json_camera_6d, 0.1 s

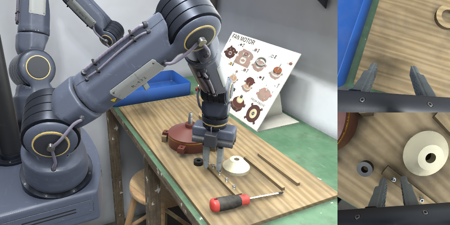R 122 144 978, 1 91 41, 93 15 -34, 24. L -102 -107 1307, 40 70 59, 55 34 -77, 59. Base. Camera 568, 0 -91 -41
{"right": {"position": [0.122, 0.144, 0.978], "rotation": [0.372, -0.381, 0.846, 0.928, 0.147, -0.342], "gripper": 0.024}, "left": {"position": [-0.102, -0.107, 1.307], "rotation": [0.734, -0.632, 0.249, 0.549, 0.336, -0.765], "gripper": 0.059}, "base": [0.000, 0.000, 0.000]}

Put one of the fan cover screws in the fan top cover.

{"right": {"position": [0.123, 0.144, 0.978], "rotation": [0.372, -0.381, 0.847, 0.928, 0.148, -0.341], "gripper": 0.000}, "left": {"position": [-0.102, -0.107, 1.307], "rotation": [0.734, -0.632, 0.249, 0.549, 0.336, -0.765], "gripper": 0.059}, "base": [0.000, 0.000, 0.000]}
